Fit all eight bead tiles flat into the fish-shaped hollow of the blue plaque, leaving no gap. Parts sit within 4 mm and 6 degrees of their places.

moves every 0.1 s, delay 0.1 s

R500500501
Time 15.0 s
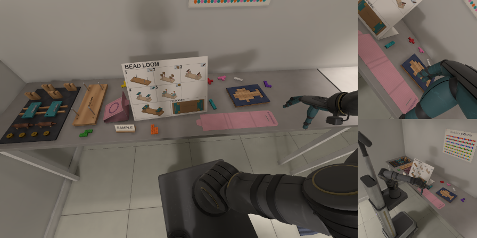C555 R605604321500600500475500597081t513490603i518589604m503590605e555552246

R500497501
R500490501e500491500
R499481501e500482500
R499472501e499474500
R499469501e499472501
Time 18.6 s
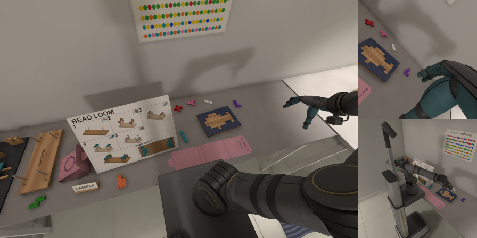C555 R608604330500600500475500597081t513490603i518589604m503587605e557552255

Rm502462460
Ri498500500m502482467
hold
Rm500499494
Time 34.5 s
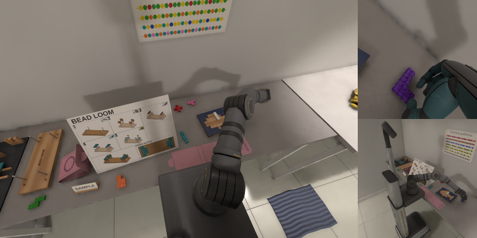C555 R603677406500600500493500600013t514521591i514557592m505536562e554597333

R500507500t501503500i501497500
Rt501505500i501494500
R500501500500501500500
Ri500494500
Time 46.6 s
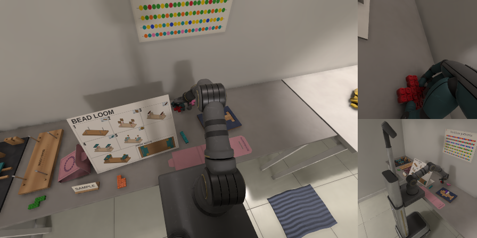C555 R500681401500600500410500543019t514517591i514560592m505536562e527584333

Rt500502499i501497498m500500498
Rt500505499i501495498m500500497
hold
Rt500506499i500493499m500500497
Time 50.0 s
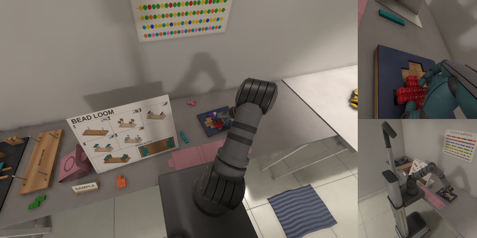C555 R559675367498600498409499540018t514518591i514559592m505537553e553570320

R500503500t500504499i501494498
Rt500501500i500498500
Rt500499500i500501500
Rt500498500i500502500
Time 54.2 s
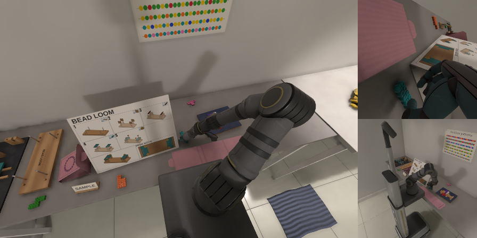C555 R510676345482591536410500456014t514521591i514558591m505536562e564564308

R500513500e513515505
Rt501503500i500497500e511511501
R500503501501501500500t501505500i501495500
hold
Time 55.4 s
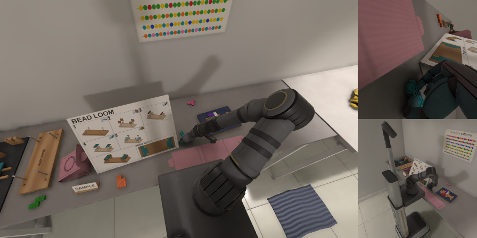C555 R510680345482591537410500457007t514525590i515553591m505536559e570571310

R500497500m500500497e502499498
R500493500t501508497e501496494
R501483501e501490488
R503471502i501493497m500500498e499482479
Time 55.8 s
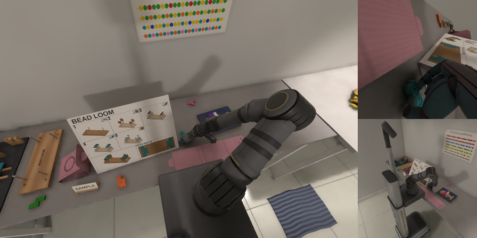C555 R510679345482591537410500457007t515525590i515552592m505536556e570571309

R513463507e502480471
R530462514500501500500e503481468
R548468523500502500500m500501498e505487472
R562476530500503500500
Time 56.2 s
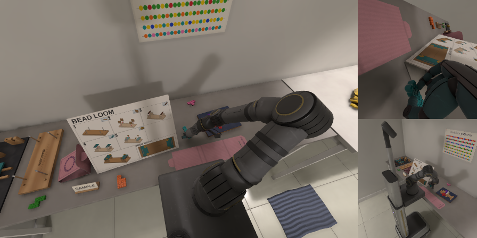C555 R515668347482591537410500457007t515525590i515552592m505536554e570565301

R569484534500503500500
R572490536500503500500
R574495536500504500500
R574498536500504500500
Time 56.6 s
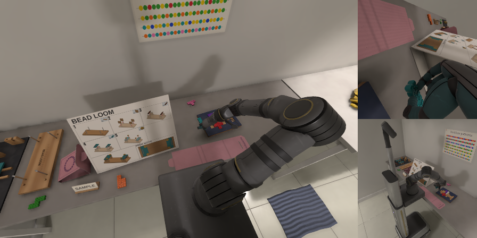C555 R537663358483591538408500460008t515525590i515552592m505537553e573565297

R575501536500504499500
R574503536500504499500
R571505535
R566508532500503499500
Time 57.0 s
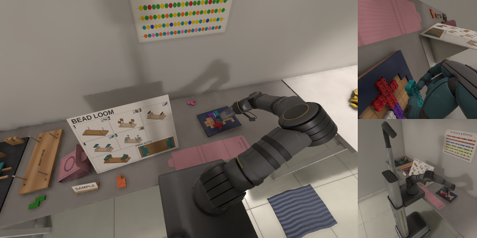C555 R561663369485591538407500464008t515525590i515552592m505537553e579573300

R556512527
R543517521
R528519514500501500500
R514518509
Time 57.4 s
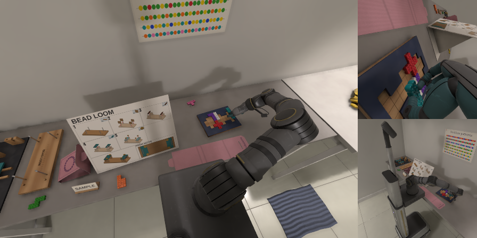C555 R579667377486591538406500466008t515525590i515552592m505537553e582586307

R505513504
hold
hold
hold
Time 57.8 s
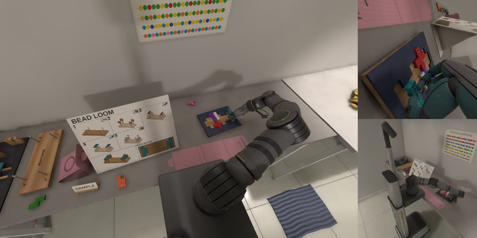C555 R581671379486591538406499466008t515525590i515552592m505537553e583592309

R500500500
Rt500507497i501492496
hold
R500504500501499500500
R500508500501498500500
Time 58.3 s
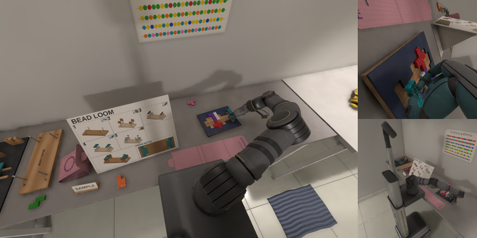C555 R581671379486591538406500466008t515525590i515552592m505537553e583592309

R500510500
R500509500
R500507500
R500505500
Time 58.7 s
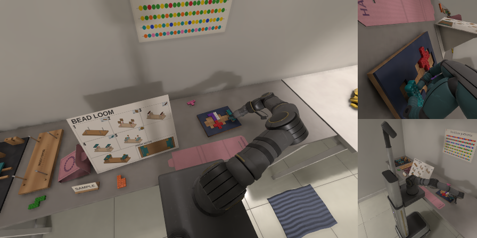C555 R581674379485591539407500464008t515525590i515552592m505537553e583594310

R500504500
R500503500t500505498i501494497
Rt500502499i500498499
Rt500499500i500501500
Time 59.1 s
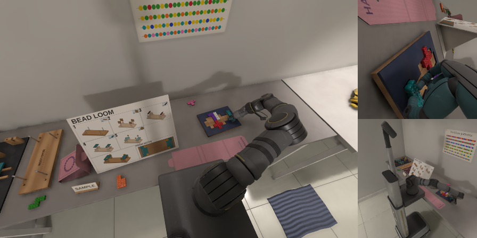C555 R582676379485591539407500464008t514525590i515552592m505537553e583595310

Rt500498500
R499500500i500502500
Rt500498500
Rt500499500
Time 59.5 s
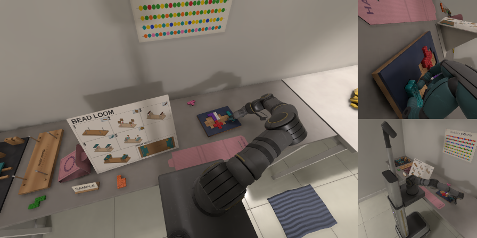C555 R582676379485591539407500464011t514523590i515554592m505537553e583595310

Rt500501500i500501500m500499502
Rt500501500m500500505
Rm500500505
Rm500500505
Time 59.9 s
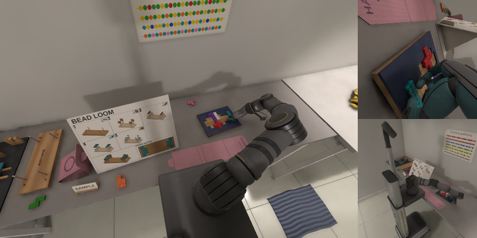C555 R581676379485591539407500464011t514523590i515555592m505537556e583595310

Rm500500505
hold
R500497501m500500503
R500493501
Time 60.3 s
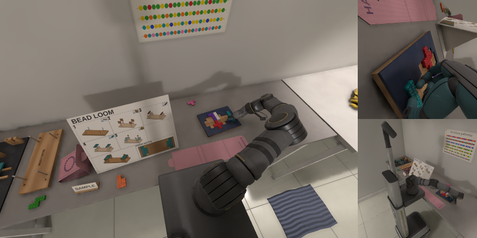C555 R581676379485591539407500464011t514523590i515555592m505537561e583595310

R499485499
R497475494
R492469484
R485467469
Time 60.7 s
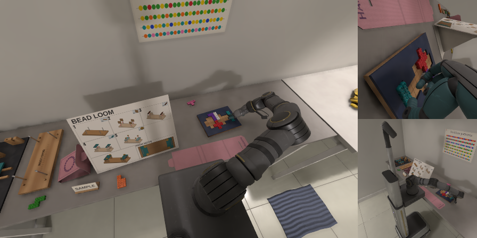C555 R581671378485591539406500465011t514523590i515555592m505537562e583592309

R479470455
R475476447500499501500
R475482448
R478488454
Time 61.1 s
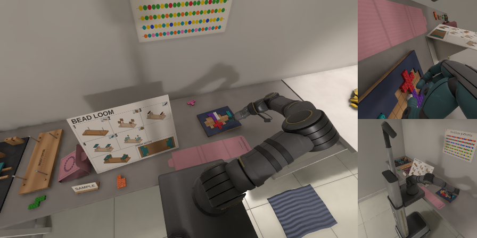C555 R575662364485591539407500465011t514523590i515555592m505537562e582577298

R482492464
R488495475
R492497485
hold
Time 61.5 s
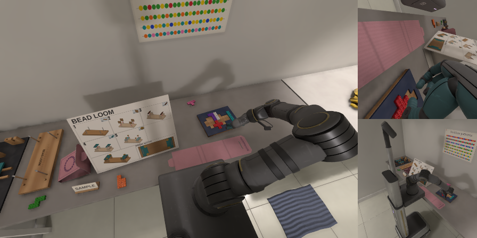C555 R569659353485591539407500464011t514523590i515555592m505537562e579567289

hold
hold
hold
B500502500
B500509500
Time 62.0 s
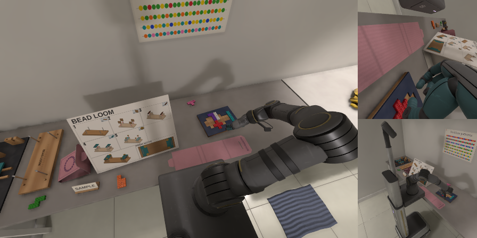C555 R569659352484591539407499464011t514523590i515555592m505537562e579566288

B500519500
B500529500
B499539500
B499548500
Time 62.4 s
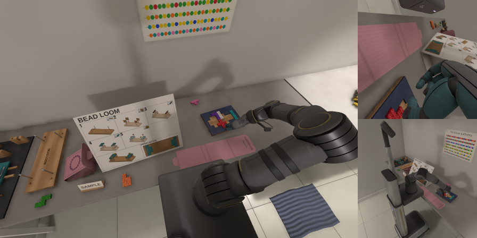C556 R566662347484591539407499463011t514523590i515555592m505537562e578570284

B499556501
B500562501
B500567501
B499572500
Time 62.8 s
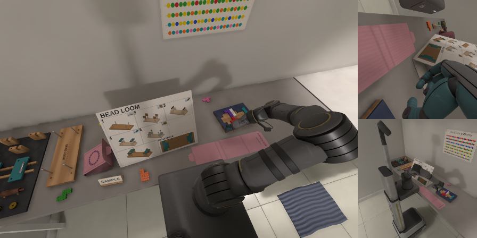C554 R565657352484591539407499463011t514523590i515555592m505537562e579564289

B499575500
B499576500
B500575500
B499573501
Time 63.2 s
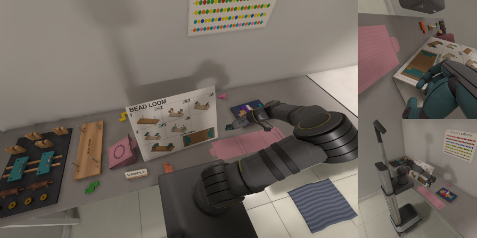C554 R560656351485591539406499465011t514523590i515555592m505537562e573564288

B499570501
B499565501
B500559500
B500552500
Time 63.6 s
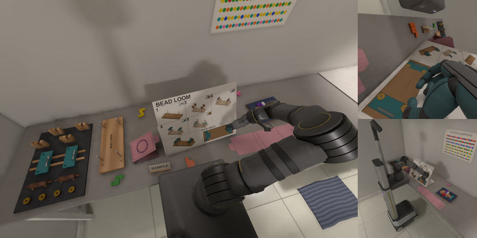C555 R566661350484591539407499463011t514523590i515555592m505537562e579569288

B500544500
B500534500
B500524500
B500514500
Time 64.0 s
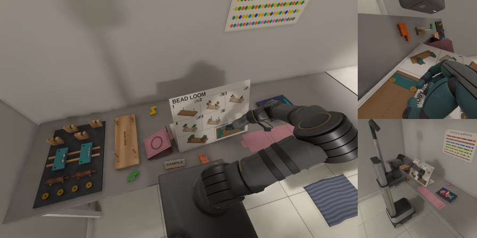C555 R569663351484591539407500464011t514523590i515555592m505537562e580571287

hold
hold
hold
R500494501500501500500
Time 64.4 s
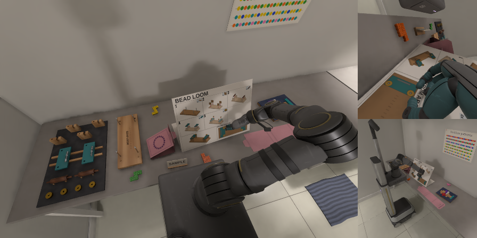C555 R568659345485591539406499465011t514523590i515555592m505537562e576567282

R499487501499503500500t500498500i500502500
R498473502498507499500
R497460503497512499500
R495443507497518499500
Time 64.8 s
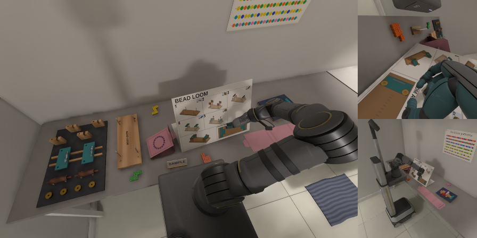C555 R567654345487591539405499469013t514522590i515557592m505537562e574565281

R492431512496523499500
R487423519494527500500
R482421527493530500500
R476424535493533501500
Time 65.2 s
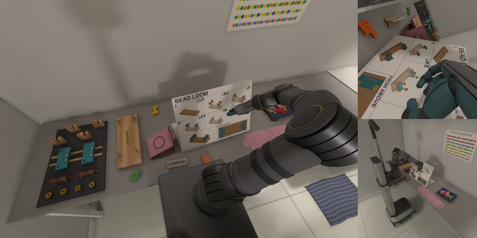C555 R565633349498593536400500494013t514521590i515557592m505537562e561554276

R471429542493535501500
R463437549493537502500
R457444554493538503500
R450453556493539505500
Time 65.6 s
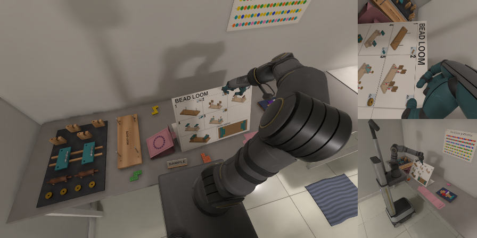C555 R557610362510596526406501533013t514521590i515557592m505537562e545547276

R444461557493541506500
R437471555494542506500
R431480552495543507500
R426488547496543507500
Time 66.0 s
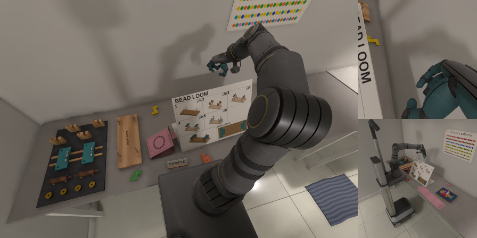C555 R540598380513598512430501571013t514521590i515557592m505537562e541547280

R423495541496543508500
R420504533497543509500
R418512526498544509500
R418522518500544509500
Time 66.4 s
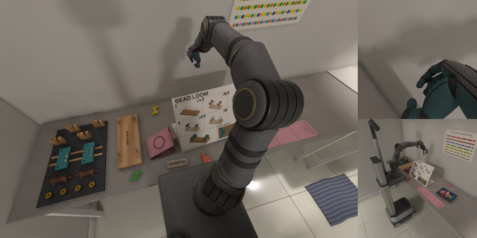C555 R515597392508600501470501595013t514521590i515557592m505537562e537549289

R420531511501543508500
R425542504501542508500
R431550499502541508500
R439559496503540508500
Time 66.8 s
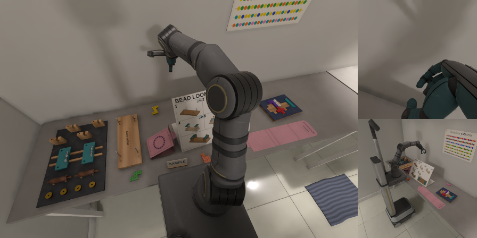C555 R489607396498600500517501598013t514521590i515557592m505537562e527553299

R446565494504539508500e457529526
R455572492504537507500e458534526
R462577492505536507500
R470581493505534506500
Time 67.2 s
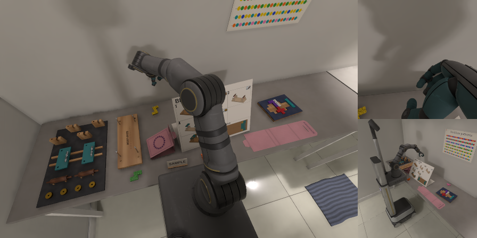C555 R472628395491599505557500582013t514521590i515557592m505537562e513562308

R477583494505532505500
R484580495505528504500
R490575496504524503500
R495564497504517502500
